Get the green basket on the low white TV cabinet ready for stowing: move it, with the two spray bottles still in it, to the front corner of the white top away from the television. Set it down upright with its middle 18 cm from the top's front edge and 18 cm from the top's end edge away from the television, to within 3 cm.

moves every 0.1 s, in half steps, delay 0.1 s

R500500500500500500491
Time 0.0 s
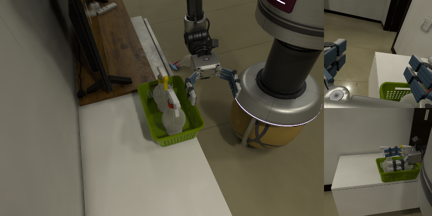C551 R530632366515517403401501485120e523539429

R497502508507500505500
R494508519519502511481
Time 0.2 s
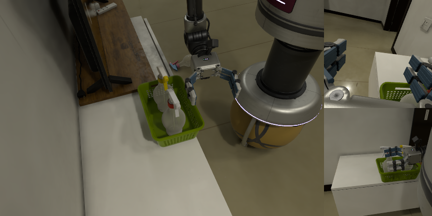C551 R530632367515519403401500485116e523538429

R492510529528504515500
R492512533533502517481
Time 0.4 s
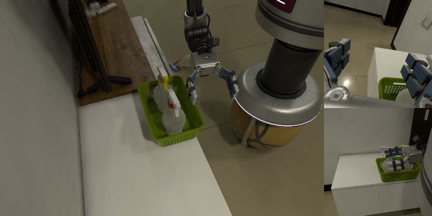C551 R529633370512529405401496486101e521533431

R491512536536502518500
R490510537536502518483
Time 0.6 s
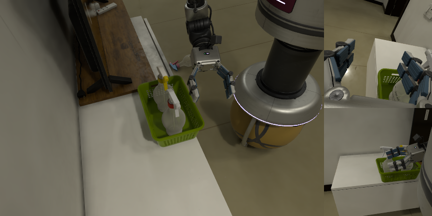C551 R528634373509541409401491486090e519526432

R490510539536502518500
R488510542536502518482
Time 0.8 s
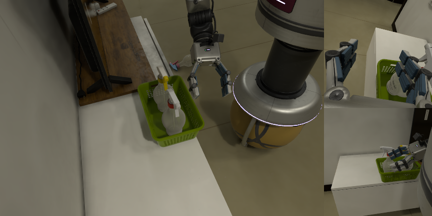C551 R526636379504556417402486486077e517520433

R488510542535500516500
R486508543537500515485
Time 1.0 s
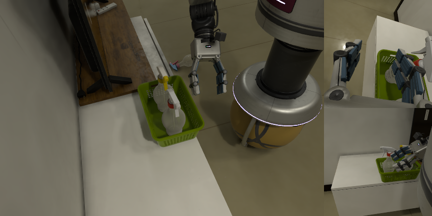C551 R525636382501563423403483485069e517514433

R487508545537500515500
R486506548537500515484
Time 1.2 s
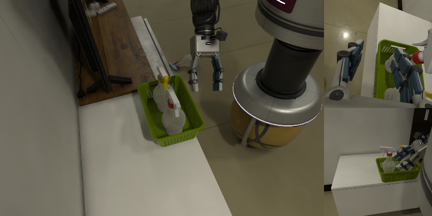C551 R524637387497573432404479482059e516509432

R484506548537500515500
R481506550539498514500
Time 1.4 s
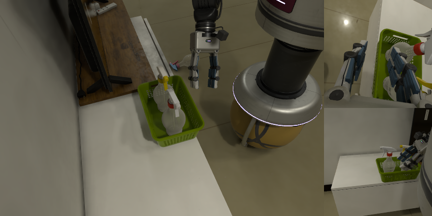C551 R522638392493581442405477480050e516505430

R480506548535498511500
R478504545532498510500
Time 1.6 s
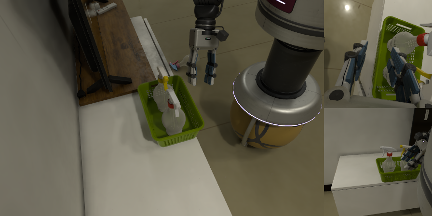C551 R520639399489589455406475475050e516501429

R485502532524500508500
hold
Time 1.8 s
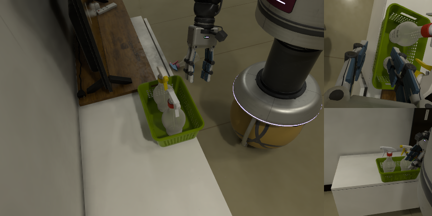C551 R519638401487591461407475473050e516499427

R496500502
hold
